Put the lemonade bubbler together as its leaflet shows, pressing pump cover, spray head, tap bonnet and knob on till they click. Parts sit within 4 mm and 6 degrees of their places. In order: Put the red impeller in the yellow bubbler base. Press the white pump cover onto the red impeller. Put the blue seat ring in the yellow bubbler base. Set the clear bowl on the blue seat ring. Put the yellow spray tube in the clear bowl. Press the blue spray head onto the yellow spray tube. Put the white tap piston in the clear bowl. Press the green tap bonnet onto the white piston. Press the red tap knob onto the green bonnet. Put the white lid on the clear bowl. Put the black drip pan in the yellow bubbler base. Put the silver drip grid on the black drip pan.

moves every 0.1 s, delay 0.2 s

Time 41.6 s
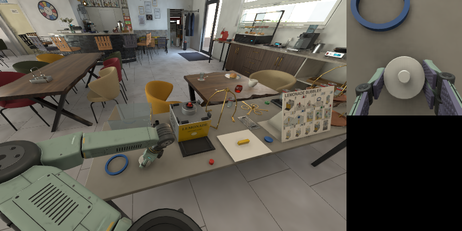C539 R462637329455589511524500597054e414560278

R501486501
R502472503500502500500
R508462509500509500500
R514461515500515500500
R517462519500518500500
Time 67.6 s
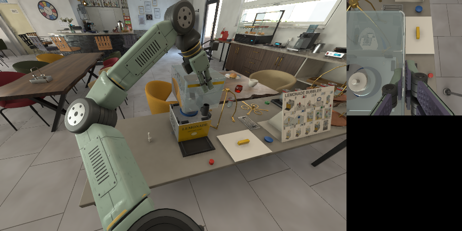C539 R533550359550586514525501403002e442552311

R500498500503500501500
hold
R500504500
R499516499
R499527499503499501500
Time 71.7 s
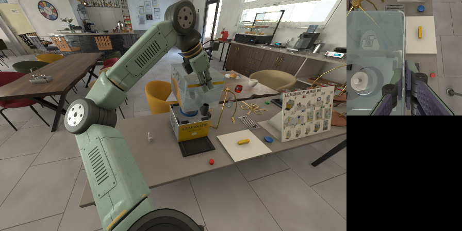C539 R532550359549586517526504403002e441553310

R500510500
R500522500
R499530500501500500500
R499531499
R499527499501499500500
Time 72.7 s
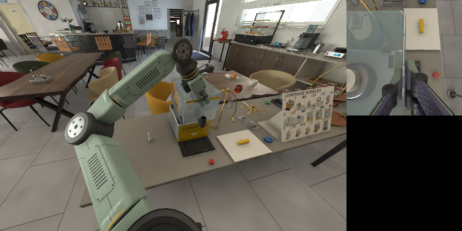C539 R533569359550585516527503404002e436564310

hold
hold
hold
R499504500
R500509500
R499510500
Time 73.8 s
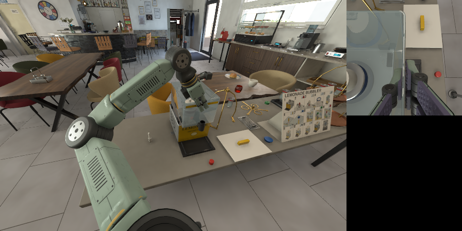C539 R532575359550585516526503404002e434568309

R500500500500500500520
hold
hold
hold
hold
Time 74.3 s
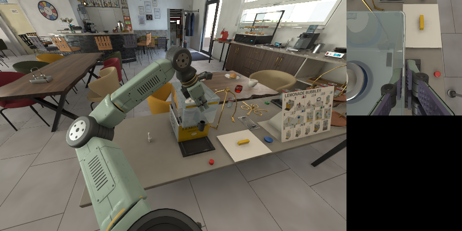C539 R533575359549586515526502404008e435567310

hold
hold
hold
R500485500
R499468501
R495454503500501500500
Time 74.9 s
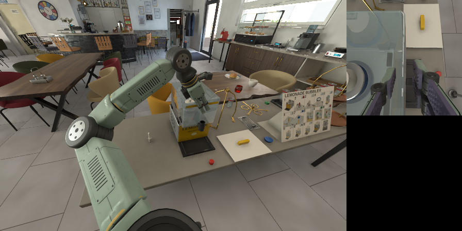C539 R532575359549585516526503404026e435567309

R488452508500502500507
R476462518499504500500
R463474527499506500500
R455488533499507501500
R453496534499507501500
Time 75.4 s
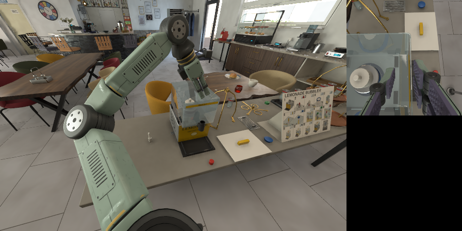C539 R527555363550586514523503403031e439556310

R455501533499507501500e504491500
R456502532499507501500e507488500
R462502527500506501500
R471502521500504501500
R485502512500502501500
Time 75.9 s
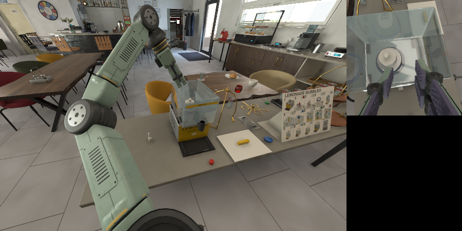C539 R504551380551586505510500401033e442553311

hold
R499501501
hold
B501500500
B508498500
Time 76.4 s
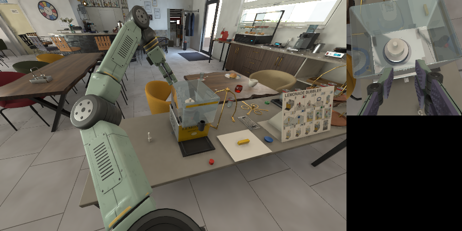C539 R496551385550586503506500400033e445551313

B521495500
B535492500
B548489500
R500501501 B557487501
B560486501
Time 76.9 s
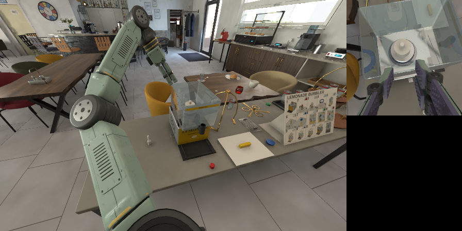C538 R496551385550586503506500400033e445551313

B557487501
B551488500
B542490500
B529493500
B513497500
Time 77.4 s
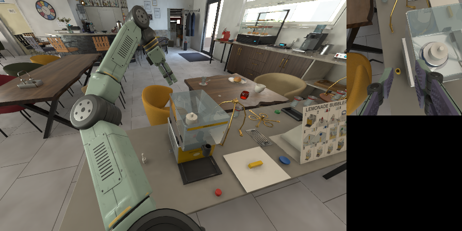C539 R496552385550586503506500400033e445551313

hold
hold
hold
hold
hold
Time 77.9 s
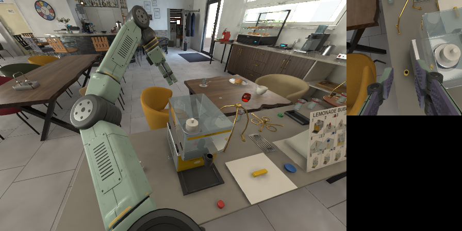C539 R496551385550586503506500400033e445551313

hold
R500513501500505500500e498501499
R499527503500511499500e497507501
R499539504500515499500e497513504
R499545505500518499500e500516507
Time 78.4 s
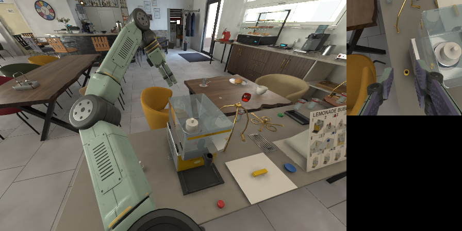C539 R496555386550586501502500400033e444551312

R499547505500520499500e503515507
R499548504499520499500e506515508
R501549503499520499500e508514509
R504550502500519499500e508515510
R506551501500519500500e510517511
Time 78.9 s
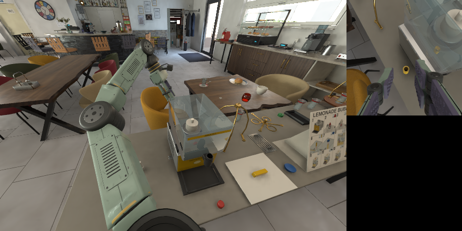C539 R496579388550585484469500405033e445559316

R509551499500519500500
R512552497500519500500
R512552497500518500500e512521510
R508545498500513500500e509512507
R505533499501507500500
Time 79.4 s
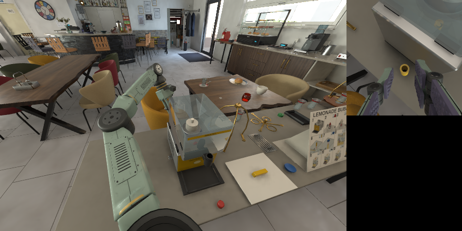C539 R500605387542585467438500421033e450569321

R501518499
hold
hold
hold
R503508497
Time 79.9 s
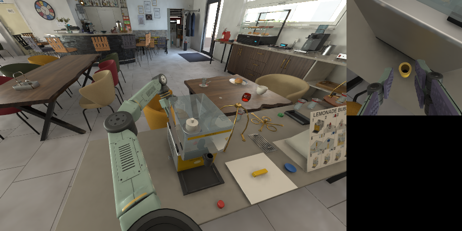C539 R502617387539585464431501427033e452574323

R505517494499500501500
R505523493
R505522495
R504520496
R503518497
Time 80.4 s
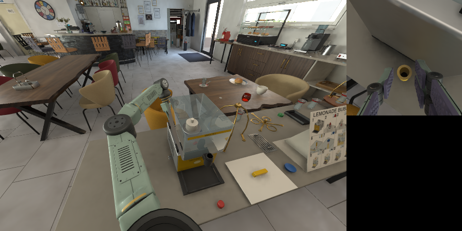C539 R504624385538585463431499427033e450576322

R502511498
hold
R500500500
hold
R500500500500500500467
hold
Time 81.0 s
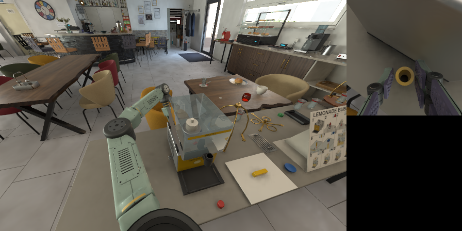C539 R505630384538585463431499427033e449580322

hold
hold
hold
hold
R499498501
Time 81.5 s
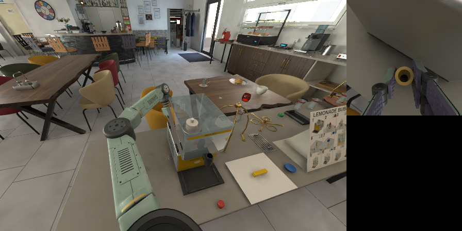C539 R505630384538585463431499427023e449580322

R497486503
R495471505500499500500
R496459508501493500500
R498454510500486500500
R499455510500482500500
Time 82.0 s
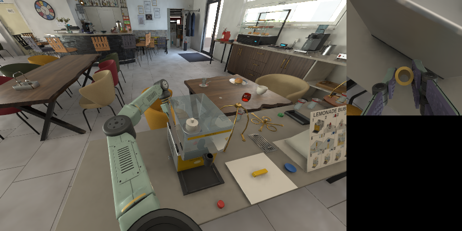C539 R503622385539585464432499426023e450577322

R500459509500481500500
R501463508500481499500
R501465509500480499500
R501466508500480500500
R501466507500481500500e492478488
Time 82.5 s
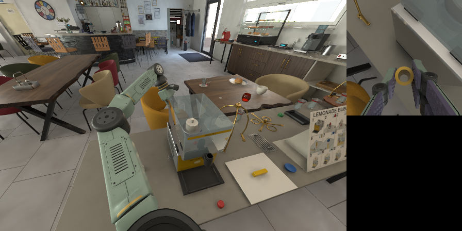C539 R503600390548585478460500408023e447567319

R501464505501481500500
R500463504501481500500
R501462501500480500500
R500461499500480499500
R500458495500481499500
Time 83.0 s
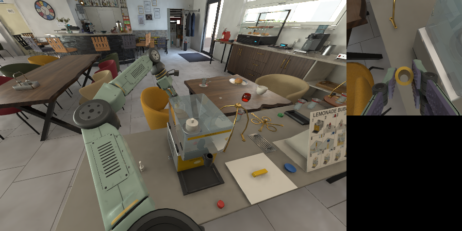C539 R504582393552585497494500400023e443556313

R500457492500481500500e493477482
R500454487500481500500e492485485
R499452482500481500500e490495487
R500456478500481500500e490495487
R502461475500480500500e490494486
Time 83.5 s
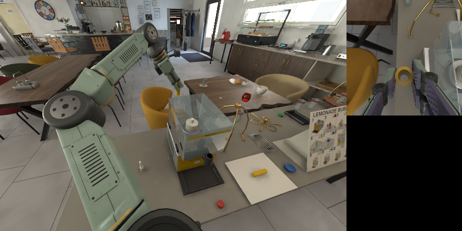C539 R504559389550585515529500404023e439545305

R505470472500481500500e490493484
R506477471500481499500e490495485
R508484469499480499500e490495485
R509490468499481500500e492497488
R511495467499481500500e493497489
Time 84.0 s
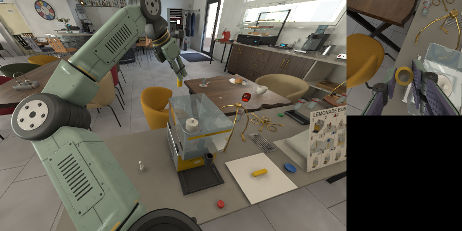C539 R505542375542585533560501420023e434542297

R512499466499481500500e494498491
R513503465500481500500e495493488
R513507465500481500500e498493491
R513510464499480500500e500494495
R513514465499480500500e502490493
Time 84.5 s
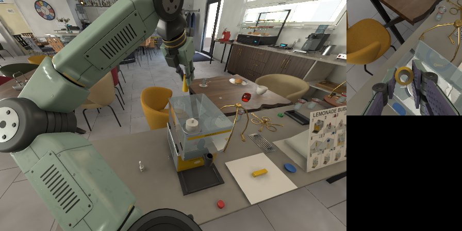C539 R511541357528584545584501446023e430540291

R512523467499482500500e501494496
R511532470499484500500e501502503
R507539481499490499500e497510505
R503540493e494514503
R500532498e493513501
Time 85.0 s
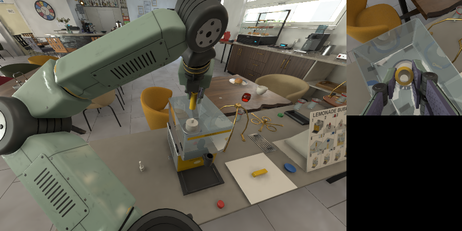C539 R518553340513584552597501475023e430537288

R500521500500500500500e496509501
R500512500
R500508500
hold
R500501500
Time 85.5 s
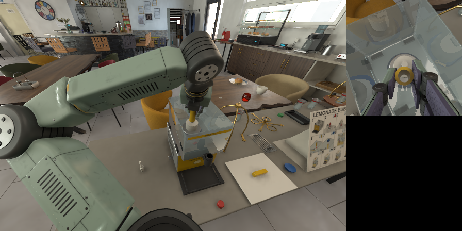C539 R518565339512585552597500477023e427542289

R500501500
hold
hold
hold
R503502511
R505504521
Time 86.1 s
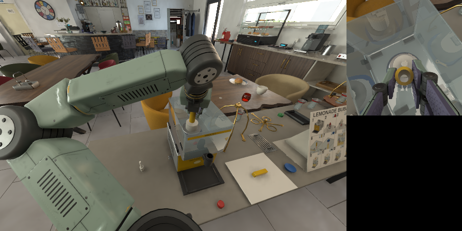C539 R518566339512585552597500477023e427543289

R505507521
R504508514500500499500
R502508506
R501507502
R500506500
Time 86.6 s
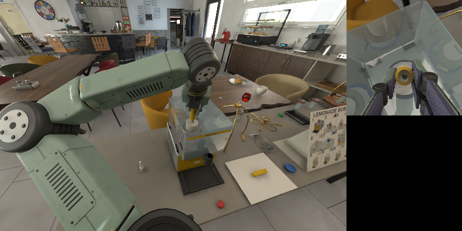C539 R520569346512585551597500477023e429543292

R500505500
R500503500
hold
hold
hold
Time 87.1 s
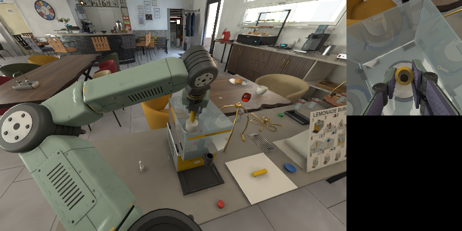C539 R520572347513585552597500477023e428545293

hold
hold
R500500499
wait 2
R500506499
R500510499
R500509499
hold
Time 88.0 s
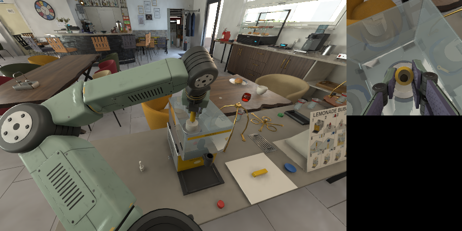C539 R520572347513585552597500477023e428545293

hold
hold
R500500499499500500517
hold
hold
R500500500500500500500
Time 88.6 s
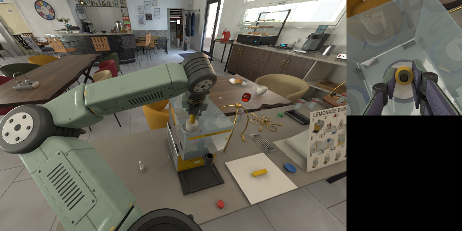C539 R520575347513585552597500477023e428546293

hold
hold
hold
hold
R500486500
R500472500
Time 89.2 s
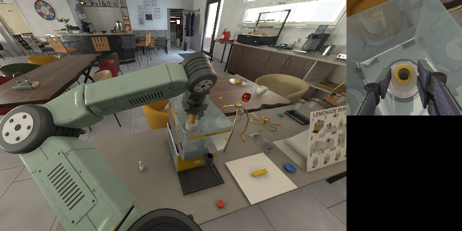C539 R520575347513585552597500477040e428546293

R501458500
R504453500500501500500e513481502
R513453499500503500500e519482509
R522460498500505500530e526490522
R525471498500506501500e525494523
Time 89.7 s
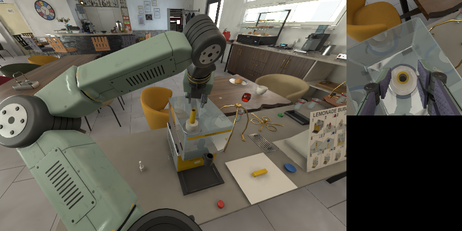C539 R521557347513585551597499476040e431540293

R523481498500506501500e520494516
R513492499
R505497500501501500500
hold
hold
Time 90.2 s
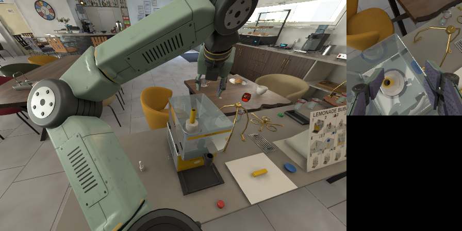C539 R531545346516585550595500468065e442535301

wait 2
B499499500
B497497501
B495493503
B493489504
B491484505
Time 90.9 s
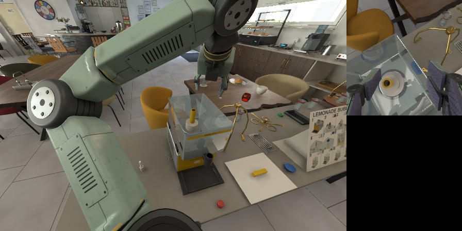C539 R531545346517585550595500468070e442535300

B488481506
B486477508
B484474509
B482470511
B479467512
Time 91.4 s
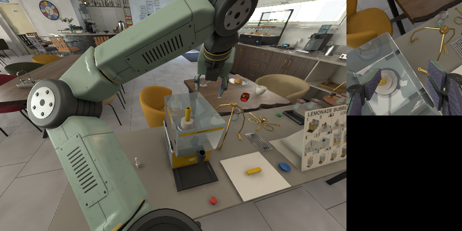C539 R531545346517585550595500468070e442535300

B478464512
B477462513
B476460514
B474458515
B473457515
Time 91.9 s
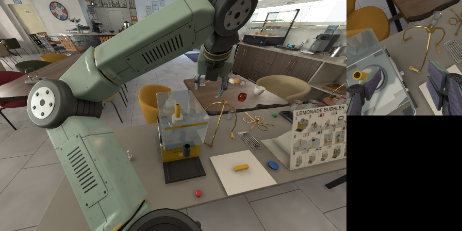C539 R531545346517585550595500468070e442535300

B473456515
R500500500 B472454515
B472454516
B472453516
B471453516
